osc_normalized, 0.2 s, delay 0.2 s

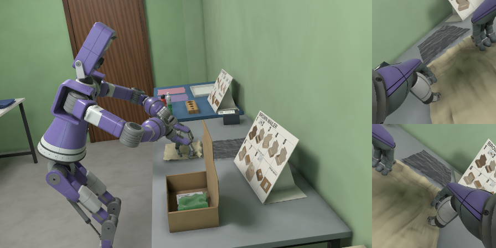R 551 -56 16, 1 0 -100, 100 -9 1, 30, tips 15 24 124, 21 70 125, 4 69 125, -13 70 122. L 565 117 15, 1 0 -100, -100 9 -1, 29, tips 15 -25 124, 21 -69 125, 4 -69 125, -12 -70 122. Base. Camera 492 -1744 779, 5 94 -33, 99 -8 -9

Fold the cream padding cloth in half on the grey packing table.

[0.000, 0.000, 0.000, 0.000, 0.000, 0.000, 0.57, 0.000, 0.013, 0.000, 0.000, -0.013, 0.000, 0.000, -0.013, 0.000, 0.000, -0.012, 0.000, 0.000, 0.000, 0.000, 0.000, 0.000, 0.000, 0.56, 0.000, -0.019, 0.000, 0.002, 0.023, -0.002, 0.000, 0.019, 0.000, 0.000, 0.012, 0.000, 0.000, 0.000, 0.000]
